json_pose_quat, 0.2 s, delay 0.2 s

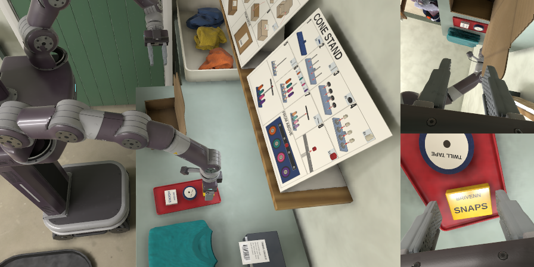R 609 -284 33, 5 0 -100, 7 100 0, 71. L 463 184 253, 2 -87 -50, 100 5 -5, 43. Base. Camera 441 -700 1075, 14 53 -83, 99 -15 7
{"right": {"position": [0.609, -0.284, 0.033], "rotation": [0.025, 0.036, 0.999, -0.001], "gripper": 0.071}, "left": {"position": [0.463, 0.184, 0.253], "rotation": [0.348, 0.588, 0.634, -0.361], "gripper": 0.043}, "base": [0.000, 0.000, 0.000]}

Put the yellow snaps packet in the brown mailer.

{"right": {"position": [0.609, -0.284, 0.020], "rotation": [0.027, 0.036, 0.999, -0.002]}}
